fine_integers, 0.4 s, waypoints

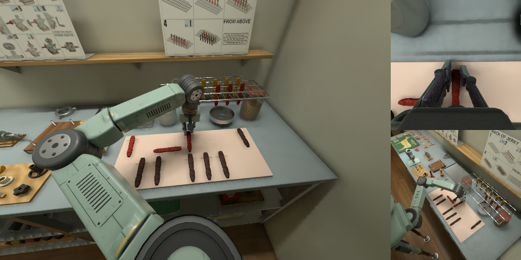R 706 -27 43, 24 4 -97, -2 -100 -5, 19. Base. Head -6 43. Camera 239 -9 475, 73 -8 -68, -11 -99 0
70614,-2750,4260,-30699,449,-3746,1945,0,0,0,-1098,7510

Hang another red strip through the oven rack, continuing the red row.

68316,-7439,19409,-30228,165,-7412,1054,-8,13,0,-1095,7505
